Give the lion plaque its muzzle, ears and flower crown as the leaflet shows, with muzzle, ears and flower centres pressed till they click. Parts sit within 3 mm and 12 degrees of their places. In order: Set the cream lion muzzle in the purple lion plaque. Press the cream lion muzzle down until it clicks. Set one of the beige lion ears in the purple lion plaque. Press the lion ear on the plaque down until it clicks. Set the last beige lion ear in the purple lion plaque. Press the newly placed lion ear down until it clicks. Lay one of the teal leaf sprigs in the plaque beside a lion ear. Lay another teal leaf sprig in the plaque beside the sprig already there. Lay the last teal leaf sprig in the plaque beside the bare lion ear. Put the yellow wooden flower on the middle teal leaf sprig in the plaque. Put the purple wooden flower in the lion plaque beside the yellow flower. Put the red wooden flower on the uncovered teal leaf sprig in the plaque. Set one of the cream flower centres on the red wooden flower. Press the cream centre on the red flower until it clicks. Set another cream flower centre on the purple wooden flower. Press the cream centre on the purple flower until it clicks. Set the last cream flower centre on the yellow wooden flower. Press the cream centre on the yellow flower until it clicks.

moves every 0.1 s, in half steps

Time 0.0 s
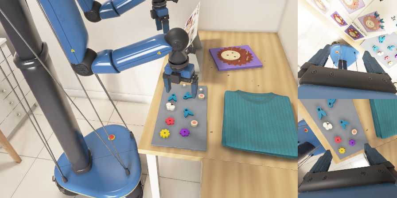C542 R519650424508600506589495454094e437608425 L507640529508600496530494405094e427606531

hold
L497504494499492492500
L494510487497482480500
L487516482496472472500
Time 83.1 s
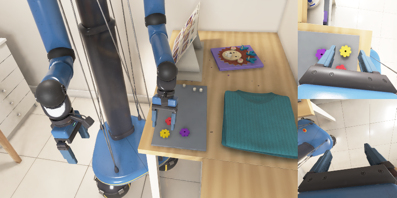C542 R430656369508600494482495402094e407615449 L500684412489591461404501529067e499615513

hold
L502504498500500500493
L503526492
L502546488
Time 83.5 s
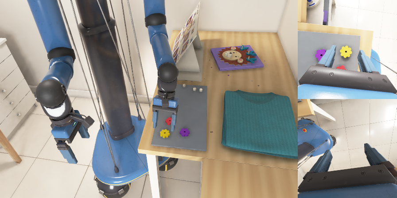C542 R430656369508600494482495402094e407615449 L501687412488591461404500529059e499615512

L501542490500502500500
L499526494
L498512498
L500504502
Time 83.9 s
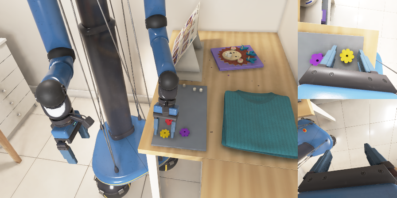C542 R431656369508600494482495402094e407615449 L501694410488591461405500530060e499615508

hold
hold
L500500500500500500460
L500500500500500500460
L500498500500500500460
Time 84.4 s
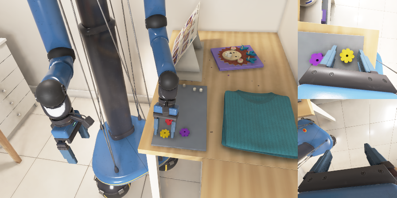C542 R430656369508600494482495402094e407615449 L501694410488591461405500530060e499615508

hold
L500500500500500500460
L500500500500500500490
L500496500500500500490
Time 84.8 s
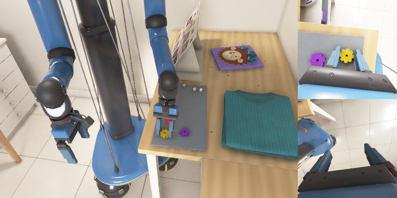C542 R430656369508600494482495402094e407615449 L501694410488591461405500530041e499615508

L500478500500500500490
L504456503
L523438511500496500500
L545430521500494502500
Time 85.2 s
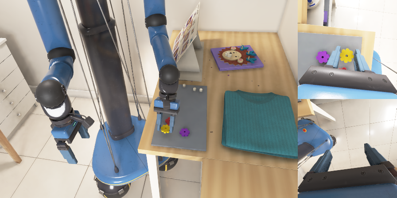C542 R430656369508600494482495402094e407615449 L503685411488591461404500529040e499615512

L564432532500492502500
L577438540502488502500
L584452545506484503500
L592466550507482505500
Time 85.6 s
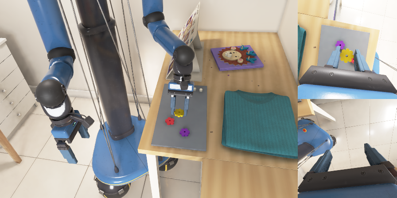C542 R430656369508600494482495402094e407615449 L519671419489591461402497521040e496615517

L595478553509480505500
L597486555511480506500
L597492557513480506500
L597494557515480506500
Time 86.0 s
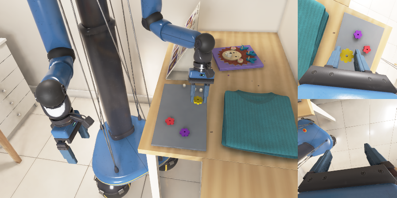C542 R430656369508600494482495402094e407615449 L540667432490594466401491506040e496615514

L596496561521480505500
L596496563525482506500
L595498565529482506500
L595498567536482505500
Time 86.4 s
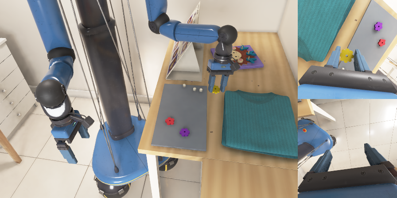C542 R430656369508600494482495402094e407615449 L561666445488598481402486489040e505615505

L593498571540482506500
L590498572541482508500
L590498574541482508500
L588498576539484508500
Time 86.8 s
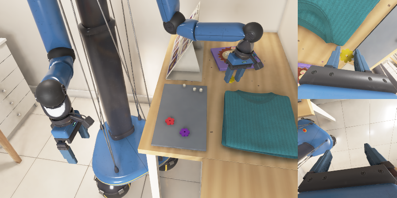C542 R430656369508600494482495402094e407615449 L580666461483598509405486472040e521611497

L583498579533484509500
L579498583525486508500
L572500586515486506500
L566502589505486505500
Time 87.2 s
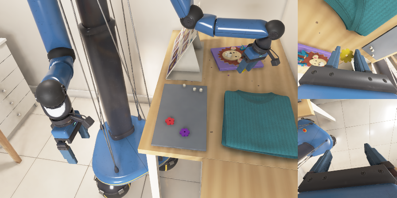C542 R431656369508600494482495402094e407615449 L597666479474594524410486459040e538605494

L561506590494488501500
L557508591484488496500
L555510591479486491500
L553512591474486486500
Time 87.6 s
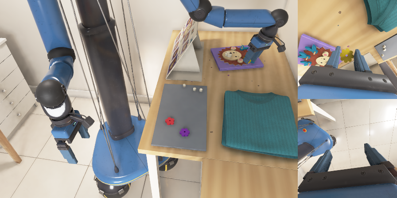C542 R431656369508600494482495402094e407615449 L610668499474596512415483451040e547601503

L551512589471486479500
L551514589470484473500
L551518591470482469500
L549522592471482465500
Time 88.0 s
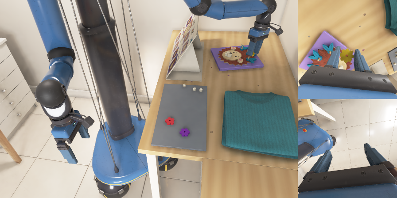C542 R431656369508600494482495402094e407615449 L622671519492599487418486444040e548600516

L543526593475480464500
L538528595481476465500
L529530591487476468500
L520530582490476474500
